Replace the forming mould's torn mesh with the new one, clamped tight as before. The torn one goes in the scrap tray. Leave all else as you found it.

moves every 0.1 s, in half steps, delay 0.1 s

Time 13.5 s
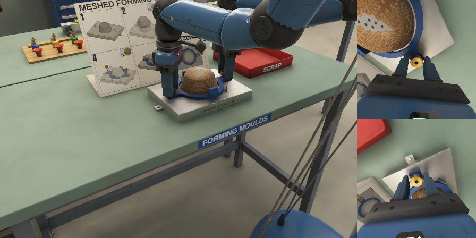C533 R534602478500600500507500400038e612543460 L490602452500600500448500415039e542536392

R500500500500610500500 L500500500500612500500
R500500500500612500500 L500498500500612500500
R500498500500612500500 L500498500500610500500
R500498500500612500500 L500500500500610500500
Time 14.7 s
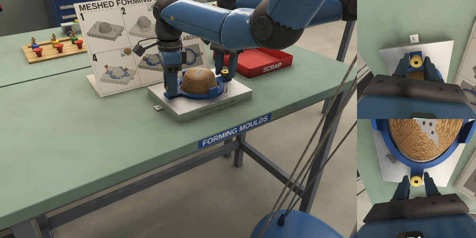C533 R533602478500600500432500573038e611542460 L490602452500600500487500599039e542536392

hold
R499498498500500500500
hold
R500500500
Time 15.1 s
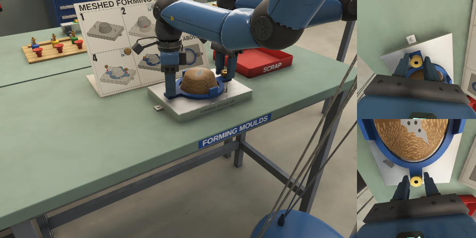C533 R533602478501600500439500579038e611542460 L490602452500600500497500600039e542536392

R500500500501500502461 L499500498500498500461
R500500500501498502500
R502500499500494500500 L500500500500496500500
R502500499500488500500 L500498500500488500500
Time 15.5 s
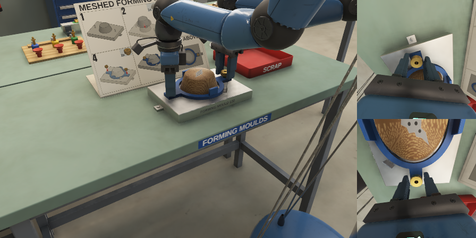C533 R533602478500600500438499578038e612543460 L490602452500600500496500600033e542536392

R500500500500476500500 L500498500500476500500
R500500500500442500500 L500498500500442500500
R500500500500408500500 L500498500500408500500
R500500500500394500500 L500498500500394500500
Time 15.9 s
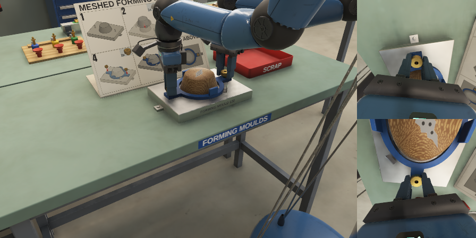C533 R534602478500600500415500553029e612543460 L490602452500600500462500593029e542536392

R500500500500392500500 L500498500500392500500
R500500500500392500500 L500498500500390500500
R500500500500392500500 L500498500500390500500
R500500500500390500500 L500498500500392500500
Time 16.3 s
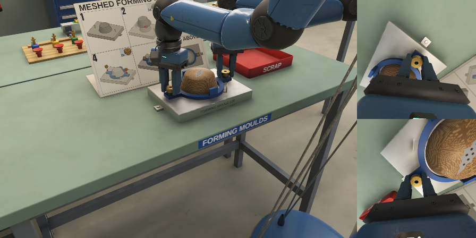C533 R533602478500600500401500483029e612543460 L490602452500600500410500544029e542536393

R500500500500390500500 L500498500500392500500
R500498500500392500500 L500498500500390500500
R500498500502392499500 L500498500500392500500
R500498500502390499500 L500498500500392500500
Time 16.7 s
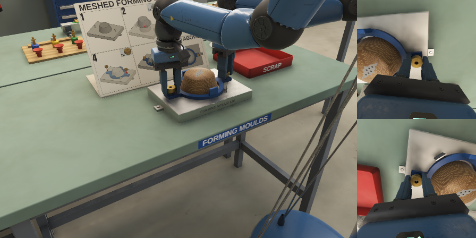C533 R533602478500600500446500416029e612543460 L490602452500600500407500462029e542536393

R500498500500392500500 L500498500500392500500
R500500500502392499500 L500498500500390500500
R500500500502392499500 L500498500500392500500
R501500502500392500500 L500498500500392500500
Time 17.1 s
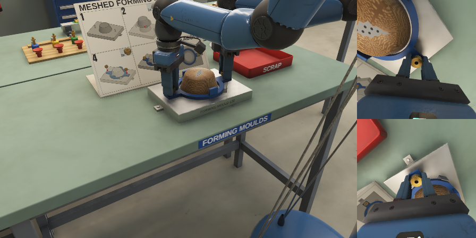C533 R533602478500600500537500407029e612543460 L490602452500600500477500403029e542536393

R501500502500392500500 L500498500500392500500
R501500502503392501500 L500498500500392500500
R500500500501390502500 L500498500500390500500
R500498500500390500500 L500498500500390500500
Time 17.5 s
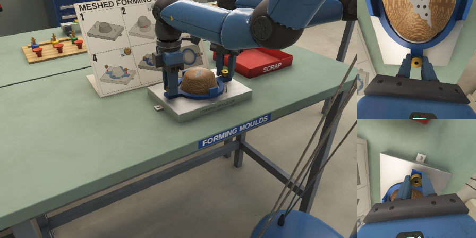C533 R533602478500600500590500456029e612543460 L490602452500600500547500412029e542536392

R500498500500392500500 L500498500500392500500
R500498500501392502500 L499498498500392500500
R500498500501392502500 L499498498500392500500
R500498500500390500500 L500498500498390501500
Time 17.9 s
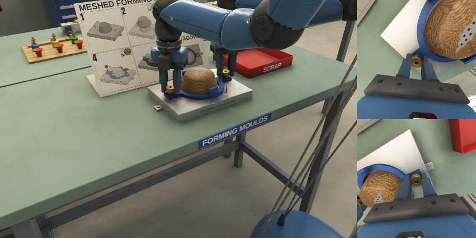C533 R534602478500600500588500547029e612543460 L490602452500600500599500487029e542536392

R501498502500398500500 L500498500500398500500
R500500500501438502500 L500498500500438500500
R500500500500480500500
L500498500500498500500
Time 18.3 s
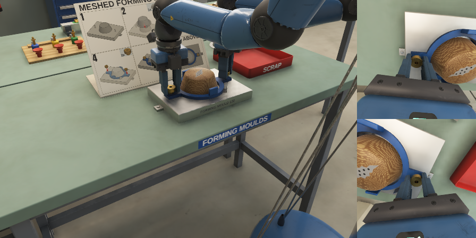C533 R534602478500600500548500588029e612543460 L490602452500600500590500544029e542536393

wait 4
L500496500
hold
hold
R500500500500502500510 L500496500500502500510
R500500500500506500500 L500496500500506500500
R500500500500512500500 L500496500500512500500
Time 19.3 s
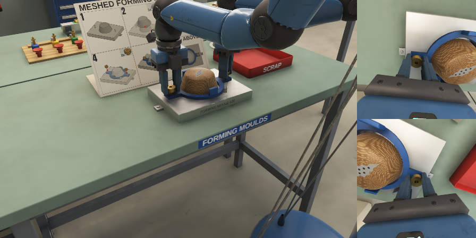C533 R534602478500600500548500588030e612543460 L490602452500600500590500544029e542536392

R500498500500524500500 L500496500500524500500
R500498500500558500500 L500496500500558500500
R500500500500592500500 L501500497500592500500
R502500499500606500500 L501500497500606500500
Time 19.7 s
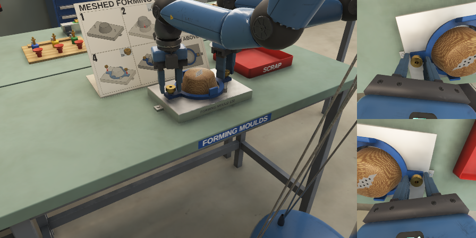C533 R533602478500600500581500559039e611542460 L490602452500600500600500501039e542536392

R502500499500608500500 L500500500500608500500
R500500500500608500500 L500500500500608500500
R500500500500608500500 L500500500500608500500
R500498500500608500500 L500500500500608500500
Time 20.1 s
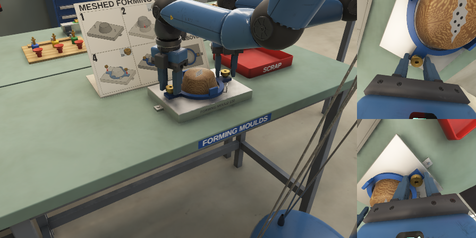C533 R533602478500600500599500490039e612543460 L490602452500600500575500434039e542536392

R500498500500608500500 L500500500500608500500
R500500500500608500500 L502500499500608500500
R500500500500610500500 L502500499500610500500
R500500500500608500500 L500500500500610500500
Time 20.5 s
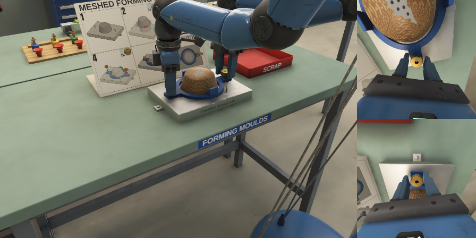C533 R533602478500600500550500413039e612543460 L490602452500600500490500400039e542536392

R500498500500608500500 L500498500500608500500
R500498500500610500500 L500498500500608500500
R500500500500610500500 L500500500500608500500
R502500499500608500500 L500500500500608500500
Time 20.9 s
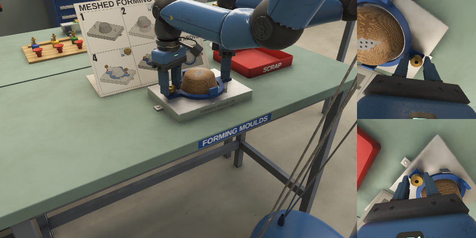C533 R533602478500600500468500405039e612543460 L490602452500600500419500441039e542536392

R502500499500608500500 L500500500500608500500
R500500500500608500500 L500500500500608500500
R500500500500608500500 L500498500500610500500
R500498500500608500500 L502498499500610500500
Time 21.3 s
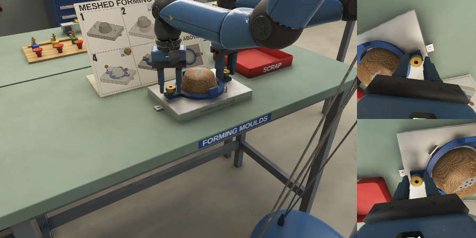C533 R534602478500600500408500460039e611543460 L490602452501600500402501521039e542535393

R500498500500608500500 L502500499501608502500
R500500500501610502500 L500500500501608502500
R501500497501608502500 L500500500500608500500
R501498497500608500500 L500498500500608500500
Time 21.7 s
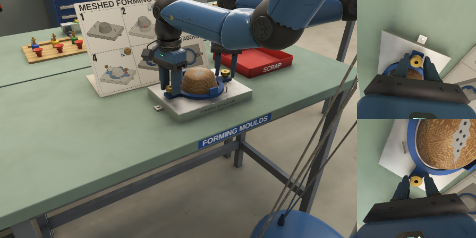C533 R534602478500600500405500532039e612543460 L490602452500600500441500581039e542536392

R500500500500602500500 L499500498500600500500
R500500500500562500500 L499500498500562500500
R500500500500520500500 L500500500500520500500
hold
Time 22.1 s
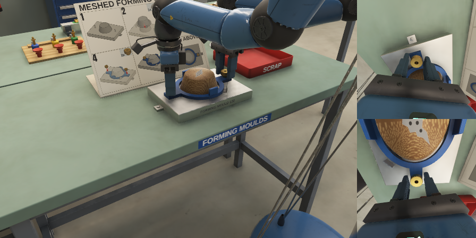C533 R534602478500600500439500579039e612543460 L490602452500600500496500600039e542536392

L500498500500500500500
hold
R500498500500498500461 L500500500500500500461
L502500499500498500500
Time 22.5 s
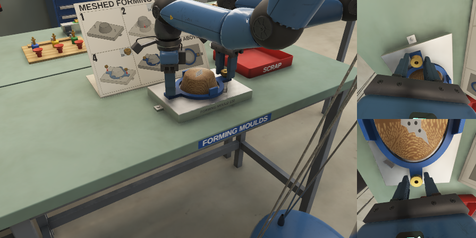C533 R534602478500600500439500579039e612543460 L490602452500600500497500600039e542535393

R500500500500496500500 L502500499500494500500
R500500500500488500500 L500500500500488500500
R500498500501476502500 L500500500500476500500
R500498500501442502500 L500500500500442500500
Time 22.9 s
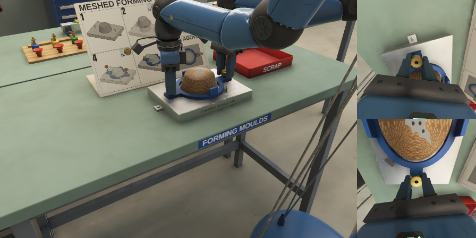C533 R534602478500600500431500572028e612543460 L490602452500600500486500599029e542535393

R500498500500408500500 L500500500500408500500
R500498500500394500500 L500500500500394500500
R500498500500390500500 L500500500500392500500
R500498500500390500500 L500500500500392500500
